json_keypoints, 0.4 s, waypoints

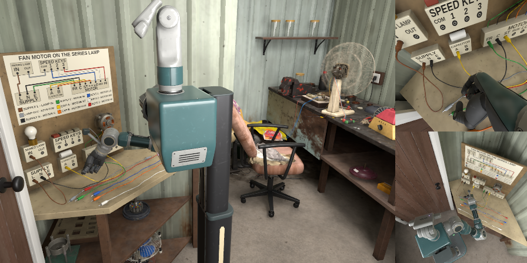R 364 -433 891, 60 40 -69, 11 -90 -43, 10, tips 18 29 107, 17 65 108, 7 44 74, -10 40 66, -21 39 60. Base. Camera 248 788 1520, -31 -88 -35, -94 34 0
{"arm": {"points": [291.9, -481.2, 974.5, 362.0, -419.2, 897.9, 365.3, -446.0, 885.1], "thumb": [17.6, 29.5, 106.6], "index": [17.5, 64.9, 107.7], "middle": [6.6, 43.8, 74.3], "ring": [-9.9, 40.3, 66.2], "little": [-21.3, 38.8, 59.5]}, "base": [0.0, 0.0, 0.000]}

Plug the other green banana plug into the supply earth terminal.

{"arm": {"points": [302.7, -438.4, 981.1, 350.6, -387.6, 882.4, 361.5, -414.9, 878.0], "thumb": [17.3, 28.8, 106.8], "index": [17.6, 65.0, 107.6], "middle": [6.6, 43.9, 74.5], "ring": [-10.0, 40.3, 65.5], "little": [-20.9, 39.0, 59.4]}, "base": [0.1, -0.1, 0.000]}
